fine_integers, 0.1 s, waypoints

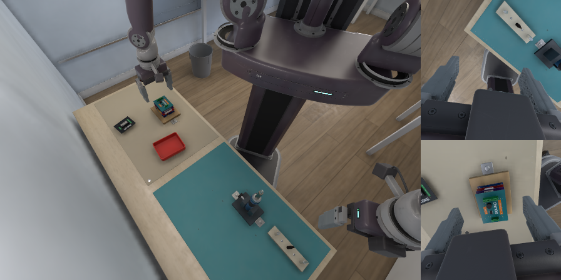R 145 -448 104, 1 -1 -100, -87 50 -1, 94. L 433 191 185, 0 0 -100, 0 -100 0, 94. Base. Camera 583 -78 634, -49 -17 -85, -35 94 2
14506,-44751,10370,-15699,27208,-169,9400,43314,19093,18519,-31411,4,43,9400,0,0,0

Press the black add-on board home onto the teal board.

13367,-46765,11541,-15700,27203,-75,9400,43279,19049,18540,-31416,3,19,9400,9,6,1
